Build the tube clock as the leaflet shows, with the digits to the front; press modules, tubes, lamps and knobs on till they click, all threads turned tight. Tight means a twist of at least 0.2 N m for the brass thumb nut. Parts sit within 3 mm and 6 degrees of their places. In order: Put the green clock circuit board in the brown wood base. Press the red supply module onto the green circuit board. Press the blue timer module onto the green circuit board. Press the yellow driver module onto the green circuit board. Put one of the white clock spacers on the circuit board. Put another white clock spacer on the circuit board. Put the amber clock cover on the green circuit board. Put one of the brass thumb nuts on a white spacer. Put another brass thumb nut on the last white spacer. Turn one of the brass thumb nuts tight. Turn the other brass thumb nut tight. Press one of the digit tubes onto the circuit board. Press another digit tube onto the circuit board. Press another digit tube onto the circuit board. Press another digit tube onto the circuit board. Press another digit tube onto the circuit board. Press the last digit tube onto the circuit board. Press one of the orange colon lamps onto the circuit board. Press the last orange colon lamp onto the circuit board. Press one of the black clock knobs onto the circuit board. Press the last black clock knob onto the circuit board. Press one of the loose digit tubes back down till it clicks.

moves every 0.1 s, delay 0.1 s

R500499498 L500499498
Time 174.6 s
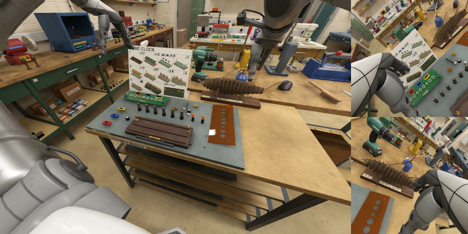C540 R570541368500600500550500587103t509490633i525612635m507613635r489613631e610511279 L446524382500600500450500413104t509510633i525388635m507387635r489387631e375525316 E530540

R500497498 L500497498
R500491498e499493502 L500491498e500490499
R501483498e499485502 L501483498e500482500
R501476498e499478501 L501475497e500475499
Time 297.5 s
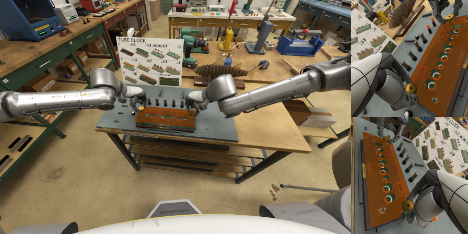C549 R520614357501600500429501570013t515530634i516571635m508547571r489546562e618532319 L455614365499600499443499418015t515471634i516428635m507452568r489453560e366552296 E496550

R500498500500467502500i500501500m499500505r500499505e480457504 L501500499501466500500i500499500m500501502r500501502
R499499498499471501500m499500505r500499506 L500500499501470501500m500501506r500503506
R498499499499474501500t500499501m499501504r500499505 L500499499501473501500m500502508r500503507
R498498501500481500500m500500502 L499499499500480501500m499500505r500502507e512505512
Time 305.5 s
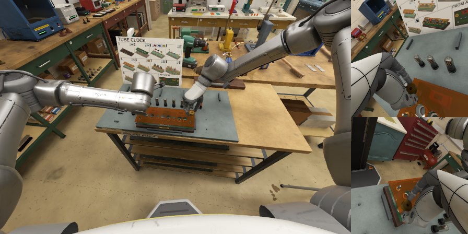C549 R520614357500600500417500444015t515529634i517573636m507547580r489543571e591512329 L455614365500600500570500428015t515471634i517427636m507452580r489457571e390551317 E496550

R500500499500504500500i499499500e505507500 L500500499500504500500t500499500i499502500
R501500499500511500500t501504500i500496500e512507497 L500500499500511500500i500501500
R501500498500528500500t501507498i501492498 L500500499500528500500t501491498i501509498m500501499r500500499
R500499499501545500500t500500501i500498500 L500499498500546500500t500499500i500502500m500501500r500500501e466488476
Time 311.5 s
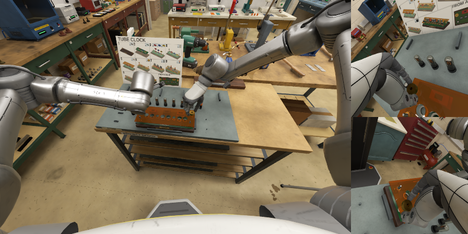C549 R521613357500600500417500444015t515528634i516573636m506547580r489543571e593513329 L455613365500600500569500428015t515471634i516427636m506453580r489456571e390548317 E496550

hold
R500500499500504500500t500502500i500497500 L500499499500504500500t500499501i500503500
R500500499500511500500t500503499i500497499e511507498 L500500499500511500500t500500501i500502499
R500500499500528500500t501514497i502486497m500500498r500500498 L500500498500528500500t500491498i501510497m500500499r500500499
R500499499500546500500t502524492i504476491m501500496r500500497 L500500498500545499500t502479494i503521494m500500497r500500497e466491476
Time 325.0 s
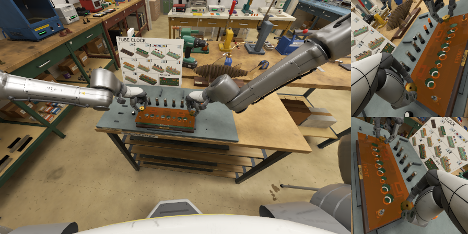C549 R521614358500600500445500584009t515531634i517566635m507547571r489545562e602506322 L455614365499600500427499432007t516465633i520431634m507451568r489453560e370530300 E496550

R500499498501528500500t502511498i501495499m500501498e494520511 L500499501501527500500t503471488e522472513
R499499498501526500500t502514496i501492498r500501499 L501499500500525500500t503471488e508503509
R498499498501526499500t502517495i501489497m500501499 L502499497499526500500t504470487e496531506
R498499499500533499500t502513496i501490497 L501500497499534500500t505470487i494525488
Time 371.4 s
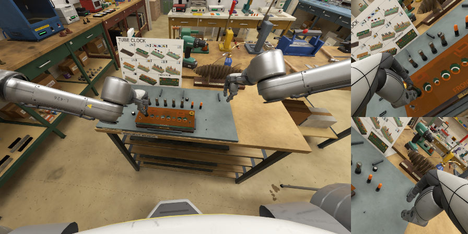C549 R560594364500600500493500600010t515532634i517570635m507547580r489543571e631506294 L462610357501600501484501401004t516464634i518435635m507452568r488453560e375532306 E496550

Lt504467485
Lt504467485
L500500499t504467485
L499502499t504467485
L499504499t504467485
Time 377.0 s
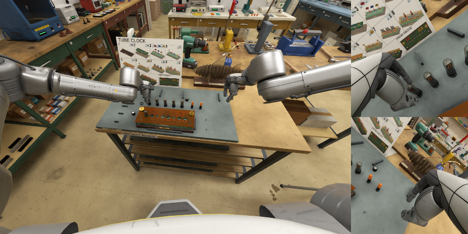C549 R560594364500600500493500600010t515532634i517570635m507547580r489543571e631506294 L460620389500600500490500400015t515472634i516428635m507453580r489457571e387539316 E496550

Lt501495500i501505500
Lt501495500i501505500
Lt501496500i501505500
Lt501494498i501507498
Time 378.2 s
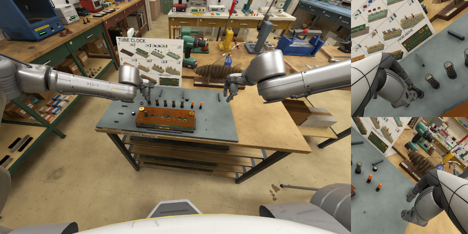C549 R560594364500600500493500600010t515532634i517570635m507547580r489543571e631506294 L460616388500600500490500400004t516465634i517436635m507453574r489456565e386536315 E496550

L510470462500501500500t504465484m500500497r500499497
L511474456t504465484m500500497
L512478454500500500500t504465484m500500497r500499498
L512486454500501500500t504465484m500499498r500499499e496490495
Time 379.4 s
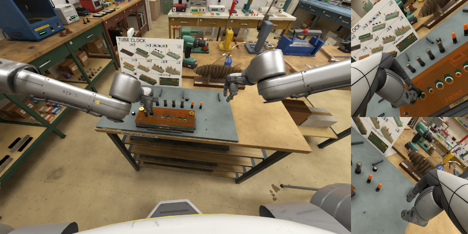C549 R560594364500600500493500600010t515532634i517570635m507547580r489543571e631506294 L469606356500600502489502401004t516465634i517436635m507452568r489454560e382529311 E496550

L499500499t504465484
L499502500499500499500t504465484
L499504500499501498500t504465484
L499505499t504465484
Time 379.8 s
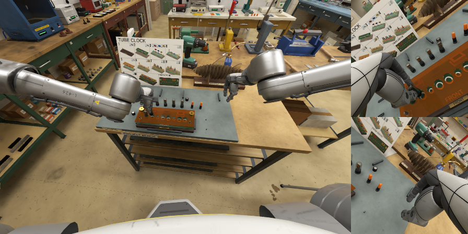C549 R560594364500600500493500600010t515532634i517570635m507547580r489543571e631506294 L469606356500600501489501401004t516465634i517436635m507452568r489454560e382530311 E496550

L499507499t504465484
L499509499t504465484
L500507499t504465484
Lt504465484
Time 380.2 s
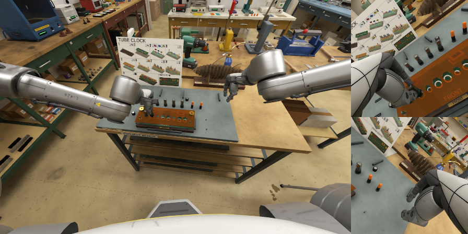C549 R560594364500600500493500600010t515532634i517570635m507547580r489543571e631506294 L469609356502600501488501401004t516465634i517436635m507452568r489454560e381532311 E496550

Lt504465484
L499500498t504465484
Lt504465484
L499501499t504465484
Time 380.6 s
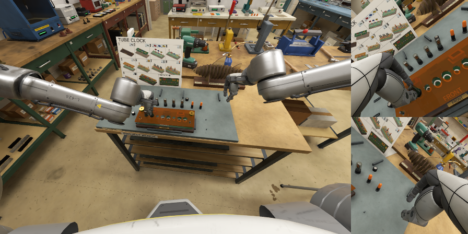C549 R560594364500600500493500600010t515532634i517570635m507547580r489543571e631506294 L469610356502600501488501401004t516465634i517436635m507452568r489454560e381533311 E496550

L499502500500499500500t504465484
L499504500t504465484
L499505499t504465484
L500506499t504465484
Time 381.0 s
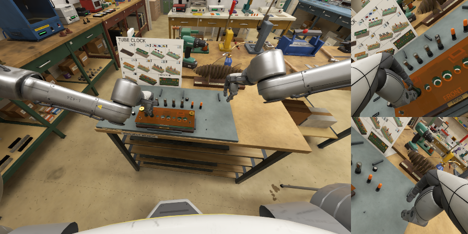C549 R560594364500600500493500600010t515532634i517570635m507547580r489543571e631506294 L469612357502600500489501401004t516465634i517436635m507452568r489454560e381534311 E496550

L500508499t504465484
L499510499t504465484
L498513498t503465484e502507502
L498515499t503466484
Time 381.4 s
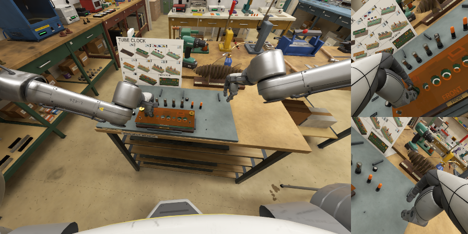C549 R560594364500600500493500600010t515532634i517570635m507547580r489543571e631506294 L469614357502600501489501401004t516464634i517436635m507452568r489454560e381536312 E496550

L499514499t504466484
L499510499t504465485
L499503499t504465485
L499500499t504465485
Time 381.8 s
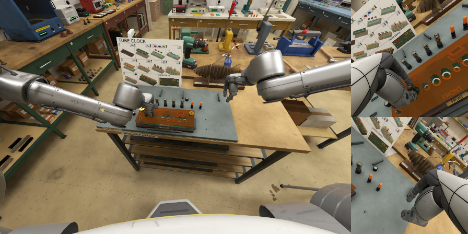C549 R560594365500600500493500600010t515532634i517570635m507547580r489543571e631506295 L469614357502600502489502401005t516465634i517437635m507452568r489454560e382536313 E496550

L499500498t504465484
L499500498t504464484
Lt504464484
Lt504464484
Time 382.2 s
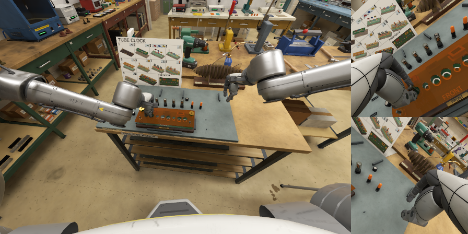C549 R560594364500600500493500600010t515532634i517570635m507547580r489543571e631506294 L469614357502600501489501401005t516465634i517437635m507452568r489454560e381536312 E496550

Lt502481494i503518493
Lt500501500i500501500
L499499499i500499500
hold
L499498499t500500499
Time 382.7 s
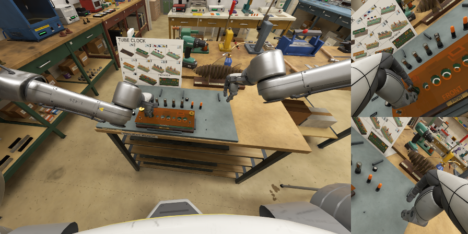C549 R560594364500600500493500600010t515532634i517570635m507547580r489543571e631506294 L469614357502600501489501401008t516467634i517435635m507452568r489454560e381536312 E496550

Lt500501500i500500499
L499496498t499504500i499496500m500500501
L500493498t499505500i499493500m500501505r500502505
L500486499t499503500i499493500m500501504r500501506
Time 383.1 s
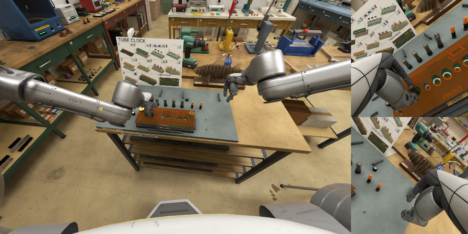C549 R560594364500600500493500600010t515532634i517570635m507547580r489543571e631506294 L468613356502600501489501401012t515470634i516432635m508452569r489454561e381535311 E496550

L500479500i500497500m499501508r500501506
L501477510r500501506
L502482525t500499500m499500505e509483504
L504490540499500501500
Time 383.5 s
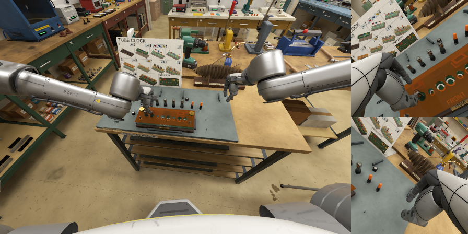C549 R560594364500600500493500600010t515532634i517570635m507547580r489543571e631506294 L469605359502600501489501401016t515472634i516427635m507453577r489456569e381530311 E496550

L505498548m500500502
L506505550r500500501
L505511549501500501500
L503515538e521514515
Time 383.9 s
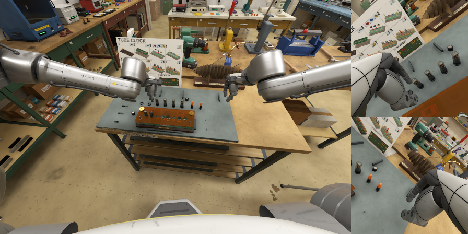C549 R560594364500600500493500600010t515532634i517570635m507547580r489543571e631506294 L471606379500600499489499401015t515471634i516427635m507454579r489456571e389528316 E496550

L502517522e514513510
L500514509
hold
hold
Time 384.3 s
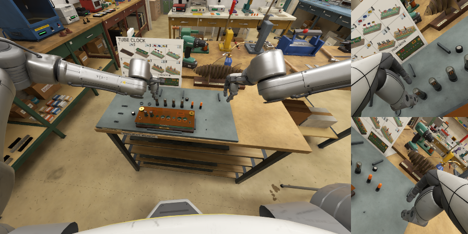C549 R560594364500600500493500600010t515532634i517570635m507547580r489543571e631506294 L472612388500600499489499401015t515471634i516427635m507454579r489456571e394532320 E496550

hold
L499500499
hold
hold
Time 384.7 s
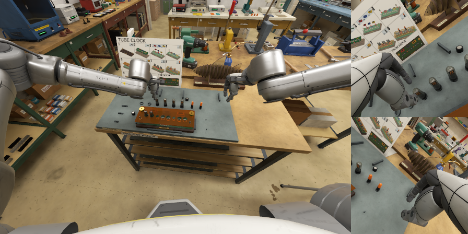C549 R560594364500600500493500600010t515532634i517570635m507547580r489543571e631506294 L472612388500600500489500401015t515471634i516427635m507454579r489456571e394533320 E496550

hold
L499500499
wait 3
L500502498500498500500
L500506498
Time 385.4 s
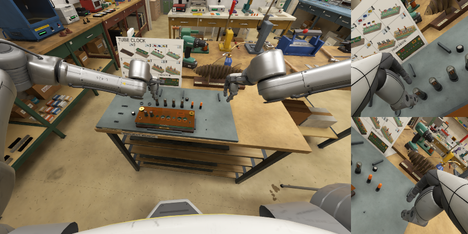C549 R560594364500600500493500600010t515532634i517570635m507547580r489543571e631506294 L472612388500600500489500401015t515471634i516427635m507454579r489456571e394533320 E496550

L499509499
L499511499
L499512498
L499511498
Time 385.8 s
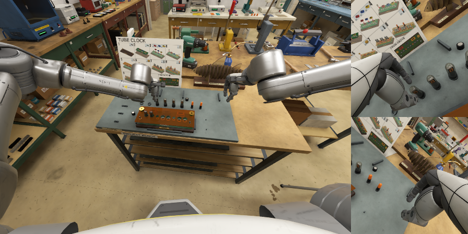C549 R560594364500600500493500600010t515532634i517570635m507547580r489543571e631506294 L472616388500600500490500400015t515471634i516427635m507454579r489456571e395536320 E496550

L499508499
L499505499
L499502499
hold
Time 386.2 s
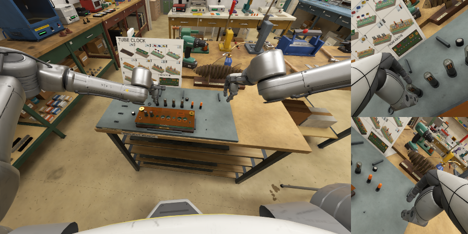C549 R560594364500600500493500600010t515532634i517570635m507547580r489543571e631506294 L472620388500600500490500400015t515471634i516427635m507454579r489456571e395539321 E496550

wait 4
L500498499
hold
hold
hold
Lt501498500i500502500
Lt501496500i500504500
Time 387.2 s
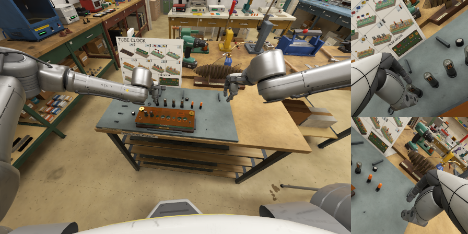C549 R560594364500600500493500600010t515532634i517570635m507547580r489543571e631506294 L472620388500600500490500400015t515471634i516427635m507454579r489456571e395539321 E496550

hold
Lt501497500i500504500
Lt500497500i500504500
Li500504500
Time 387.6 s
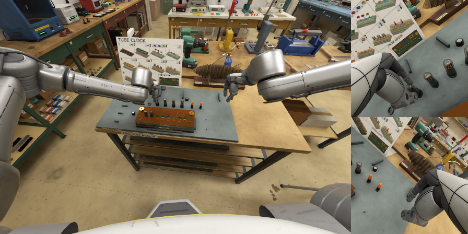C549 R560594364500600500493500600010t515532634i517570635m507547580r489543571e631506294 L472620388500600500490500400008t516467634i517431635m507453579r489456571e395539321 E496550

Lt500497500i500505500
Lt500495499i501506498
Lt501481494i503519493m500500498r500500497
Lt504468487i506529486m500500496
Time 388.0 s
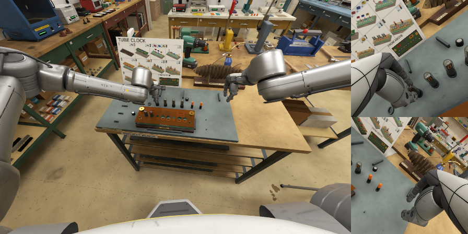C549 R560594364500600500493500600010t515532634i517570635m507547580r489543571e631506294 L472620388500600500490500400006t516466634i517435635m507453580r489456571e395539321 E496550

L499496499t504466484i506531484r500500497
L499489498t504465484i507533484m500500497r500500497
L501480493t504466485m500500497r500500497e500486499
L504472485t504466485m500500497r500500497e498479497
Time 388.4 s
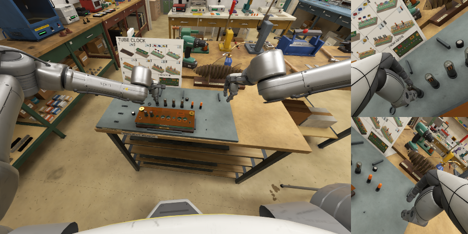C549 R560594364500600500493500600010t515532634i517570635m507547580r489543571e631506294 L472617388500600500490500400003t516464634i517435635m507453575r489456567e395538320 E496550

L508469474t504466484i507533483m500500497r500499497e497479496
L511471463500501500500t504466484m500500497r500499497e496482495
L513475457501501500500t504466484m500500497r500499497e498484496
L514482453t504466484m500500497r500499497e498487497
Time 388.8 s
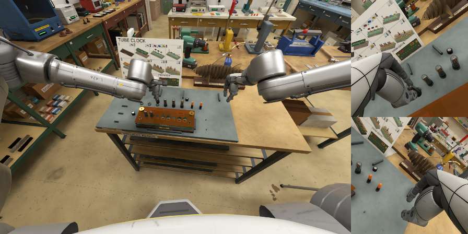C549 R560594364500600500493500600010t515532634i517570635m507547580r489543571e631506294 L476605376500600501490501401003t516464634i517435635m507453571r489455563e393530319 E496550

L514488453500501500500t504467484m500499497r500499498e501491499
L514496454t504467484r500499499
L511503464t504467485m500499499
L507511478499501500500t504467485
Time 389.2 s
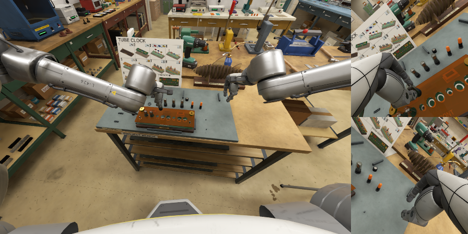C549 R560594364500600500493500600010t515532634i517570635m507547580r489543571e631506294 L482601358500600502489502401004t516464633i517435635m507452568r489454560e393526318 E496550

L502512490t504467485
L500507496t504467485
Lt504467485
Lt504467485
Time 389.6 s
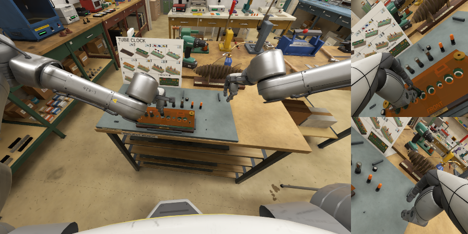C549 R560594364500600500493500600010t515532634i517570635m507547580r489543571e631506294 L483605354500600501488501401004t516464633i517435635m507452568r489454560e394529319 E496550

Lt504467485
L499501499t504467485
L500503498501500500500t504467485
L500505498t504467485
L500506498t504467485
L499507499t504467485
